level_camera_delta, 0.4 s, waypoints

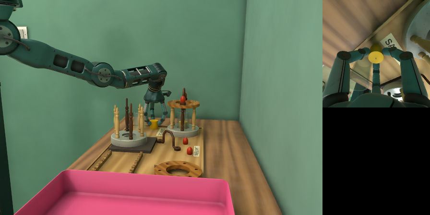R -31 341 1312, 0 100 1, 21 1 -98, 35, tips 0 -27 153, 22 13 153, -22 13 153. Base. Camera 387, 0 21 98, 100 -1 0

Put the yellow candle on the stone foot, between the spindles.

R500500500500500500482t500511496i486492493m512493494 B500500500
